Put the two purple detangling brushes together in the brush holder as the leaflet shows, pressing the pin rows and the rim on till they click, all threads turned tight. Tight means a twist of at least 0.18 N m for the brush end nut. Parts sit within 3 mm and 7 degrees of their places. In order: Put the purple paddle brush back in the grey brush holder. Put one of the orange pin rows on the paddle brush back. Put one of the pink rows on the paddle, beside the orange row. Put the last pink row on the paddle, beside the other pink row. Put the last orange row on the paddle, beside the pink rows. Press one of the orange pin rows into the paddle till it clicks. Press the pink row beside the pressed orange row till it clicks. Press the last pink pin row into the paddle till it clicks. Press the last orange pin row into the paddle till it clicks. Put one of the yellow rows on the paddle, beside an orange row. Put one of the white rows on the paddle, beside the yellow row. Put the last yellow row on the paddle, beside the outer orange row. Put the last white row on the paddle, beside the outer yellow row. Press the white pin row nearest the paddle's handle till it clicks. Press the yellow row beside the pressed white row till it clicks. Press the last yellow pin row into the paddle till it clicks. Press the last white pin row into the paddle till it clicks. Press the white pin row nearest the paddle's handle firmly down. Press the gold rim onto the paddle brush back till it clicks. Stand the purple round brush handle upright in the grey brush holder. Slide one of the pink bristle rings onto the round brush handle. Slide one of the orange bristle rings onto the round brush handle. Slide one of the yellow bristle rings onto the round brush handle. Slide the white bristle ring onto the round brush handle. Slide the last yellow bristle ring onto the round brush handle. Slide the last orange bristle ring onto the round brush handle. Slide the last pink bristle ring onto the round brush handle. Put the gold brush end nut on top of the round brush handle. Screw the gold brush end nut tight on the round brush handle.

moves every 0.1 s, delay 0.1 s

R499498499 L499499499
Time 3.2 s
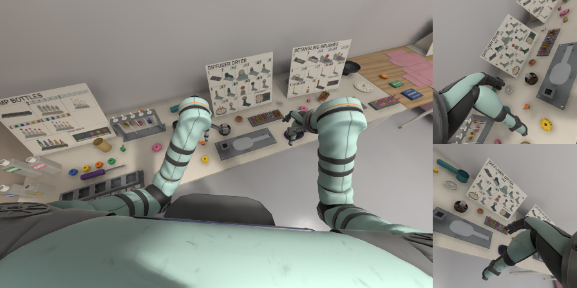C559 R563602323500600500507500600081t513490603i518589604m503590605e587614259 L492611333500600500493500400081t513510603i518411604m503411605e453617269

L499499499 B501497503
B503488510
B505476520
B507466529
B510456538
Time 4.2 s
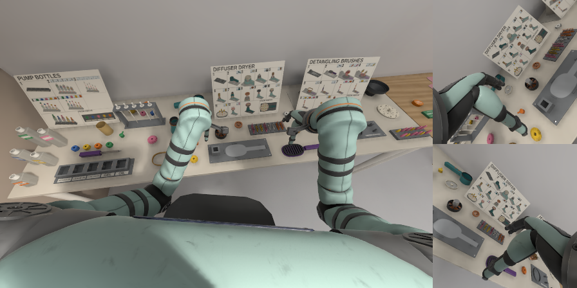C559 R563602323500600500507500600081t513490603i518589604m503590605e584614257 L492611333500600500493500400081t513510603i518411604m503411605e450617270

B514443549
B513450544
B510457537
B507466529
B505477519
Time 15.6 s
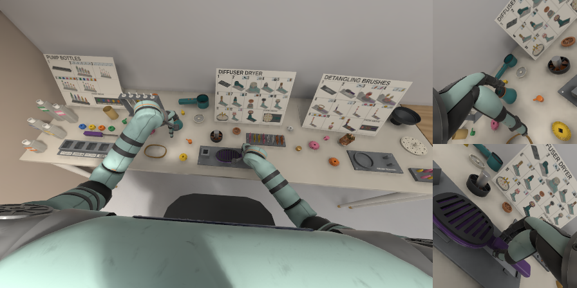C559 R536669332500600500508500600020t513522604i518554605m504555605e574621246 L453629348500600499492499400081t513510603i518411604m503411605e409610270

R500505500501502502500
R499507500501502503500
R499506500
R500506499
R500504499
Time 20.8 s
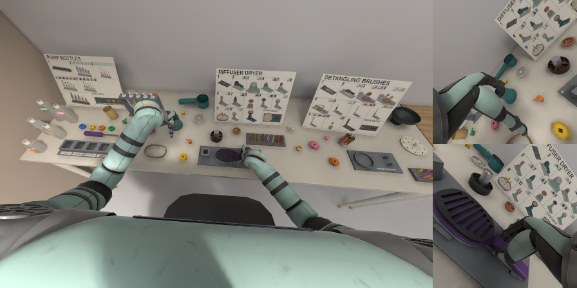C559 R536673333497600504506497600019t515522604i519554606m504554605e575621245 L453629348500600499492499400081t513510603i518411604m503411605e409610270

R499499498499500499500
R499501499499500499500
R500501500
R501501499
hold
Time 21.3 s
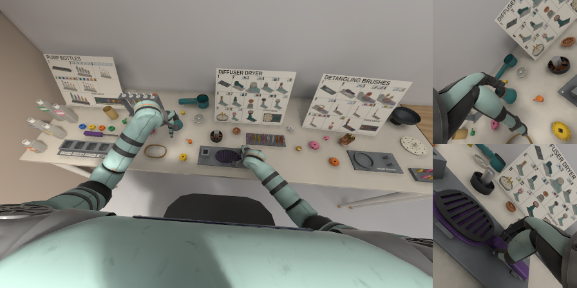C559 R536674333499600503505497600019t515522604i519554606m504554605e575621246 L453629348500600499492499400081t513510603i518411604m503411605e409610270

hold
Rt501520494i499486495m500494498
Rt499500500i500499500m500499500
Rt500499500i500501500m500501500
R500500499t500499500i500502500m500502500
Rt500499500i500502500m500502500
Rt500498500i500502500m500503500
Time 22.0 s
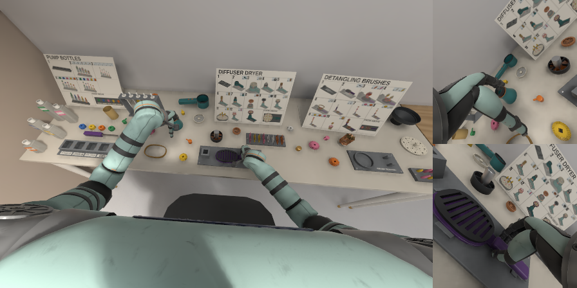C559 R536674333499600503505497600024t515519604i519556606m504556605e575621246 L453629348500600499492499400081t513510603i518411604m503411605e409610270

Rt499493500i500508500m500508500
Rt499492500i499510500m500510500
Rt499494500i499508499m499507500
hold
Rt499500500
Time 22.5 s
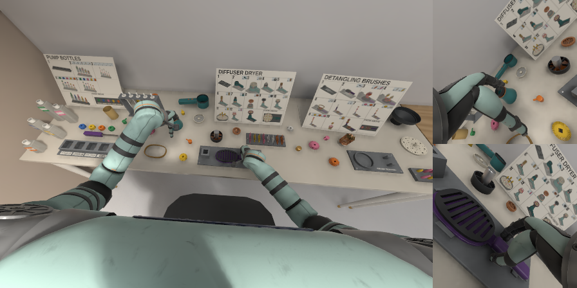C559 R536674333499600503505497600041t514512605i518566606m504566605e575621246 L453629348500600499492499400081t513510603i518411604m503411605e409610270

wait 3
Rt500499500i500501501
Rt500495501i499506502m500491496
Rt500487501i497514501m501478483
Rt500481499i496518498m501473468
Rt500483498i496515497m501481464
hold
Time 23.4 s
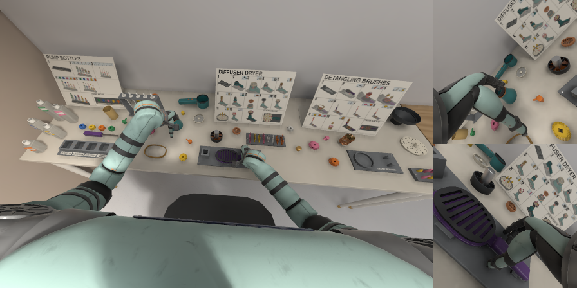C559 R536674333499600503505497600053t513500605i515580606m504551592e575621246 L453629348500600499492499400081t513510603i518411604m503411605e409610270

Rm501495486
Rm501499497
Rm500499497
R500499499t500501501i500498501m500499498
R500494499t500507501i500493501
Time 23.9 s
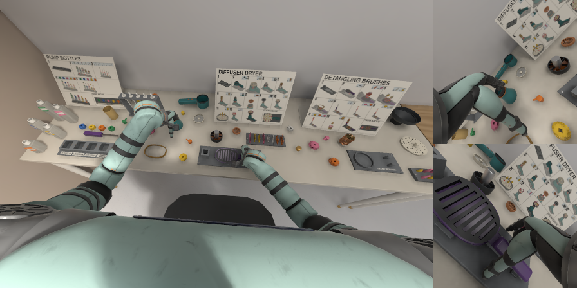C559 R536674333499600503505497600061t513490603i513589604m505538564e575621246 L453629348500600499492499400081t513510603i518411604m503411605e409610270

R500486499t500511501i500489501m500499500
R503479500500501500500t500512501i500489501
R507475503i500494500
R518481509499501499500t500499500
R529490515498502499500i500497500m500500498
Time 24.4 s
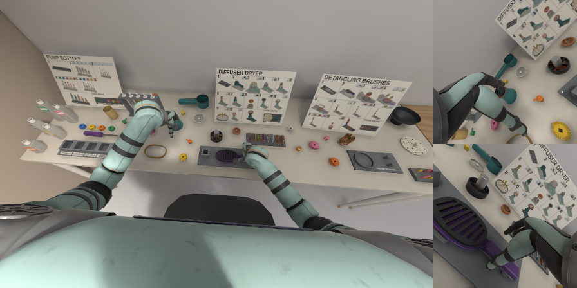C559 R537666334499600503505497600041t513503606i513576605m505536562e576621246 L453629348500600499492499400081t513510603i518411604m503411605e409610270

R538496520t500498499m500501500e521491515
R544500522500501500500t500500499e526488516
R545501523t500501499m500500501e525487516
R546501523500501500500t500502499e523486517
R546501523t500504500
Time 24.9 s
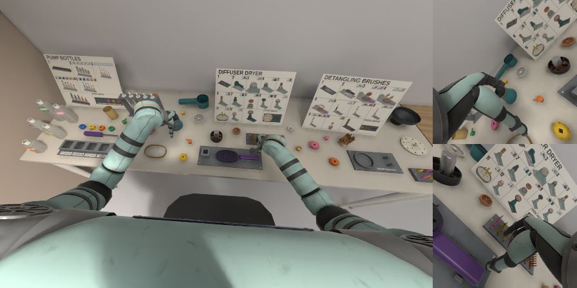C559 R557665344500600501508499600043t513500605i513574605m505537562e587616253 L453629348500600499492499400081t513510603i518411604m503411605e409610270

R545501524t500501500i500499500
R543501523500501500500t500502500i500497500m500500498
R541501521t500501500i499500500m501500500
R531500516t500502500m500500501
R520499509i500502500m500500501
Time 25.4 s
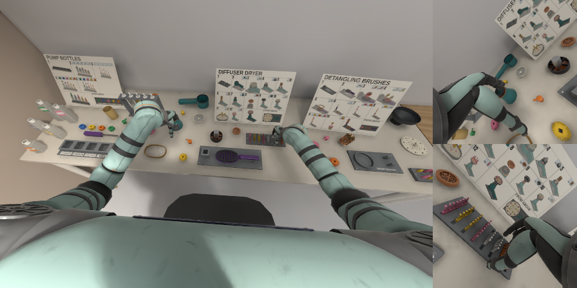C559 R582667358500600500509500600038t513503604i513572605m505537561e596607264 L453629348500600499492499400081t513510603i518411604m503411605e409610269

R510498504
hold
R500498499
hold
hold
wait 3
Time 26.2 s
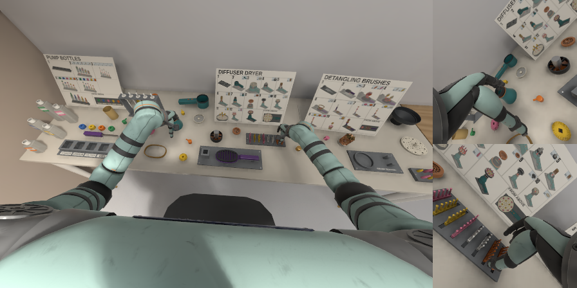C559 R588667360500600500509500600038t513504605i513574605m505537563e597605266 L453629348500600499492499400081t513510603i518411604m503411605e409610269

hold
hold
R499498499
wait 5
R500501499
R501504499
R501507499
R501509499
R500510499
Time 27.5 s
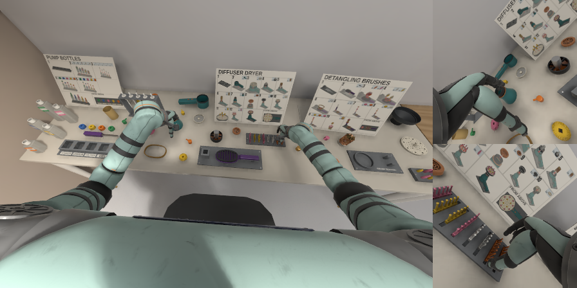C559 R588669360500600500509500600038t513504605i513574605m505537563e596605267 L453629348500600499492499400081t513510603i518411604m503411605e409610269

R499509499
R499506499
R500503499
hold
R500499499
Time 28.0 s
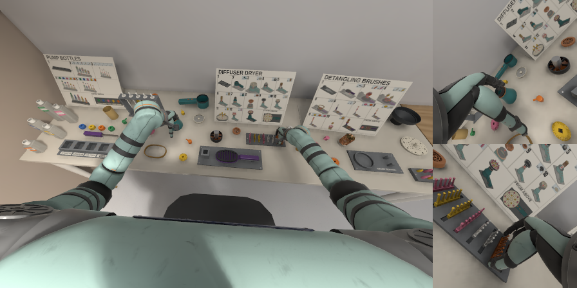C559 R588674360500600500509500600038t513504605i513574605m505537563e595606268 L453629348500600499492499400081t513510603i518411604m503411605e409610269

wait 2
Rt500502500i500497500
Rt500504500i500495500
Rt500504500
Rt500504500i500495500
Rt500504500i500495500
Rt500504500i500495500
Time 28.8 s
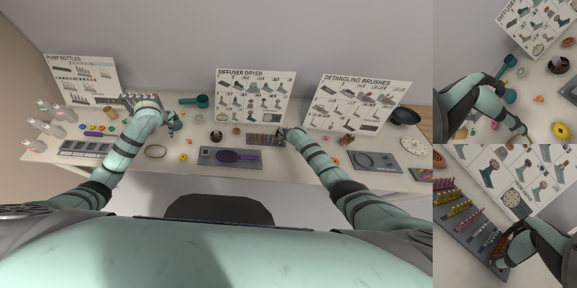C559 R588674360500600500509500600032t513508605i513569605m505537563e594606268 L453629348500600499492499400081t513510603i518411604m503411605e409610269

Rt500502500i500498500
Rt500502500i500498500m500500498
Rt500504500i500497500m500500497
hold
Rm500500498
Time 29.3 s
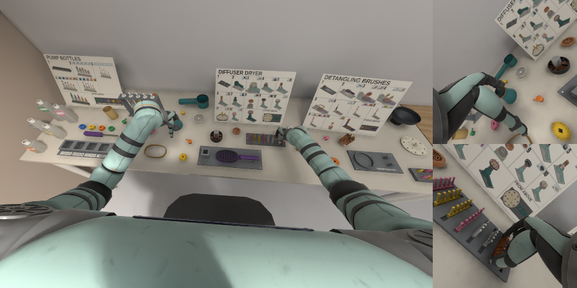C559 R588674360500600500509500600030t513509605i513567606m505537560e594606268 L453629348500600499492499400081t513510603i518411604m503411605e409610269

hold
hold
R500492499 L492498500
R499485499 L482499500
R492480497 L469499501
R483477494 L459499502
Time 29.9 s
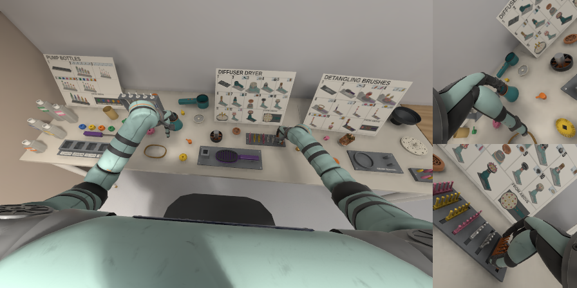C559 R587670360500600500509500600030t513510605i513567606m505537559e595605267 L447629348500600499492499400081t513510603i518411604m503411605e406609268

R471482490 L452499503
R460489486 L449499503
R454494484 L450500503
R452497484 L455500503
R452498483e479512494 L466499502
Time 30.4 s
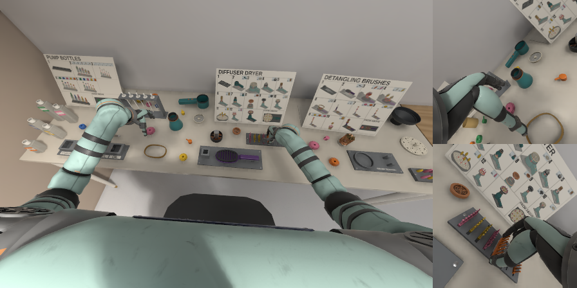C559 R568664354500600500509500600030t513510605i513567606m505537559e592611261 L422629351501600499491499400081t513510603i518411604m503411605e393602262

R452497483 L479498501
R452497483 L491498500
R452497483
R453497483e472508496 L500498499
R452497484499499500500e481503503
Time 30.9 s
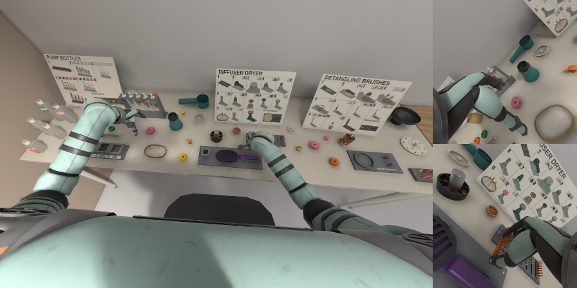C559 R541663345500600500509500600030t513510605i513567606m505537559e578617257 L413629351500600499492499400081t513510603i518411604m503411605e389599260

R452497484e489498511
R453497483e490497514
R457498484e483499508
R463500486e477501502
R474500490e482501500
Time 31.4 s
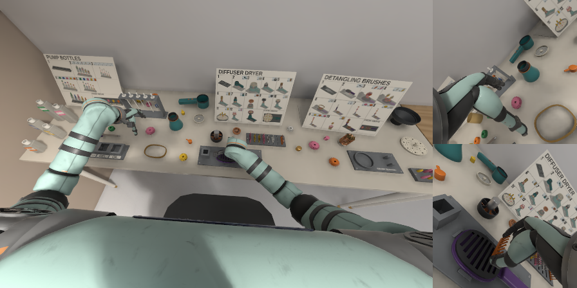C559 R516662336500600500509500600030t513510605i513567606m505537559e568618260 L413629351500600499492499400081t513510603i518411604m503411605e389599260

R485501494
hold
R500499499
hold
hold
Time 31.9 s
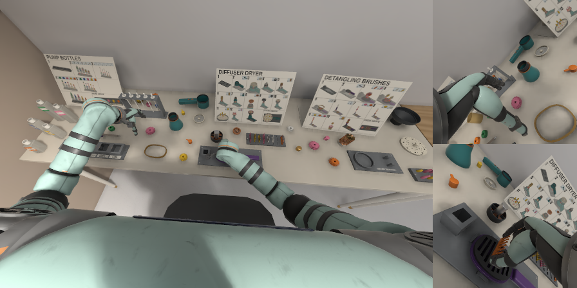C559 R510663335500600499509501600030t513510605i513567606m505537559e563618261 L413629351500600499492499400081t513510603i518411604m503411605e389599260

hold
hold
R501499499
R502499499
hold
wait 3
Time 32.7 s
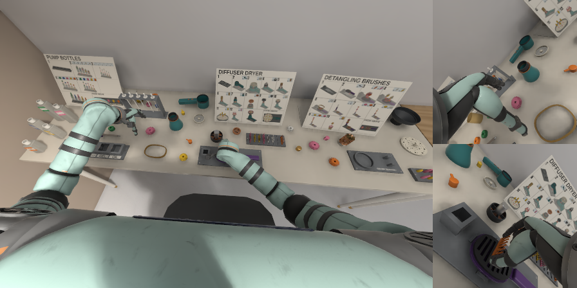C559 R510663335500600499508501600030t513510605i513567606m505537559e563618260 L413629351500600499492499400081t513510603i518411604m503411605e389599260

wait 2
R501501499501500499500
R500504500501500498500
R500507500
R500510500500501499500
R501510499500501499500
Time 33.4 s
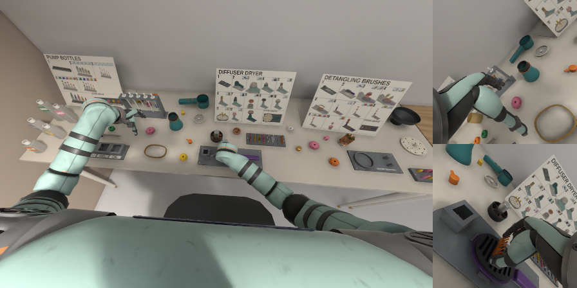C559 R510666335502600500509500600030t513510605i513567606m505537559e563618261 L413629351500600499492499400081t513510603i518411604m503411605e389599260

R501508499
R501506499
R501505499
R501503499
R501501499
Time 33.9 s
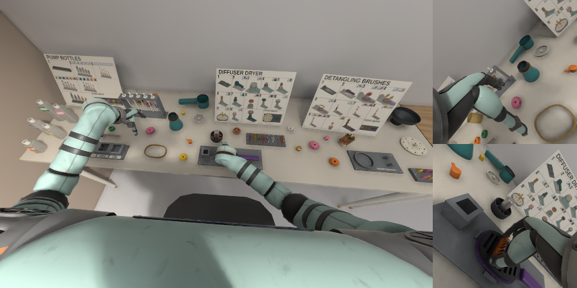C559 R510670335503600500509500600030t513510605i513567606m505537559e562618261 L413629351500600499492499400081t513510603i518411604m503411605e389599260

hold
hold
Rt500502500
Rt500501500i500499500
Rt500499500i500501500
Rt500499500i500502500
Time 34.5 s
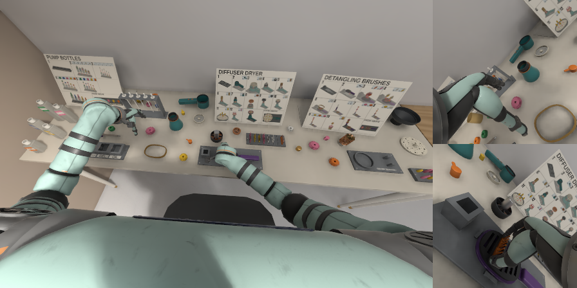C559 R510671335503600500509500600031t513509605i513568606m505537559e562618261 L413629351500600499492499400081t513510603i518411604m503411605e389599260

Rt500498500i500502500
Rt500497500i500503500
Rt500495500i500505500m500500501
Rt500497500m500500502
hold
Rm500500502
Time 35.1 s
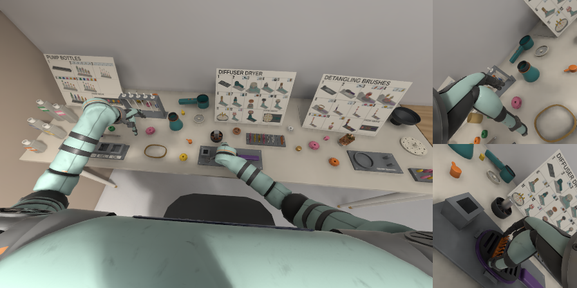C559 R510671335503600500509500600038t513505605i513573606m505537560e562618261 L413629351500600499492499400081t513510603i518411604m503411605e389599260

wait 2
R501493499t500496500i500504500m500500501
R502486500
R508479505
R516474510e511497506
R526476517
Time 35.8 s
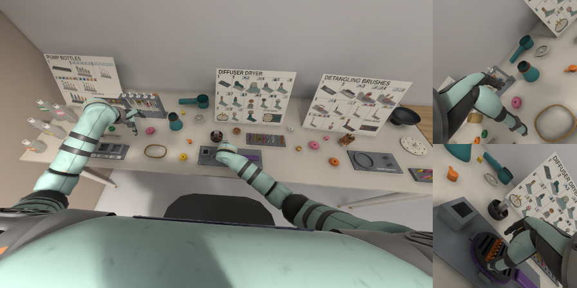C559 R511666336503600500509500600043t513501605i513577606m505537562e563618261 L413629351500600499492499400081t513510603i518411604m503411605e390599260

R534482524e525491516
R540489528500500501500e529488519
R542495529e528486517
R542499529e524486515 L501498499
R541504528501499501500
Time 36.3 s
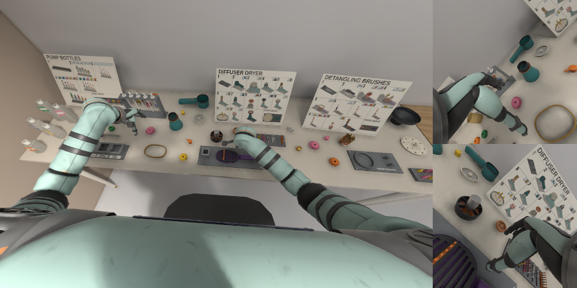C559 R530658349502600500509500600044t513500605i513578606m505537562e576613269 L413629351500600499492499400081t513510603i518411604m503411605e389599260

R538511526
R533516522500500501500
R523516515
R514512509
R507506504
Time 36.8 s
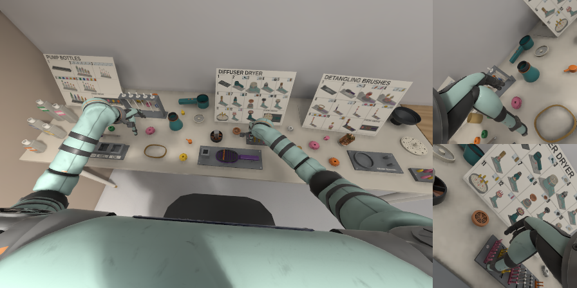C559 R548665363500600499509500600044t513500605i513578606m505537562e582606276 L413629351500600499492499400081t513510603i518411604m503411605e389599260

hold
hold
hold
hold
hold
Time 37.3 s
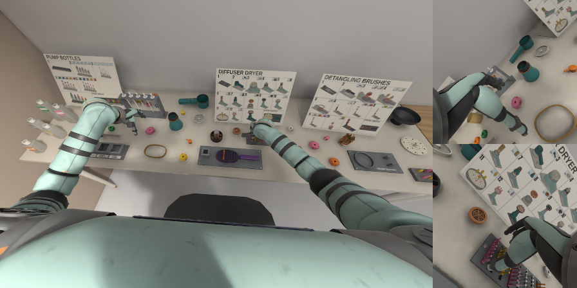C559 R550667364501600500509500600044t513500605i513578606m505537562e582606277 L413629351500600499492499400081t513510603i518411604m503411605e389599260

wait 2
R500501498
R500504498
R500507499
R501509499
R501510499
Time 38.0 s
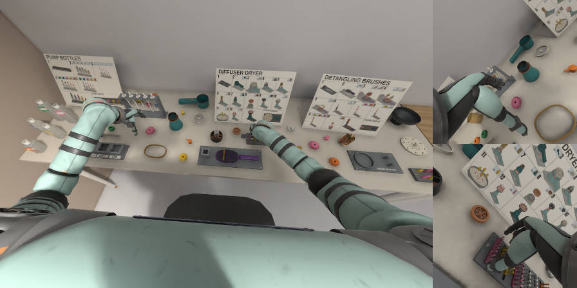C559 R549669364500600500509500600044t513500605i513578606m505537562e581606277 L413629351500600499492499400081t513510603i518411604m503411605e389599260

R501509499
R500506499
R500503499
hold
hold
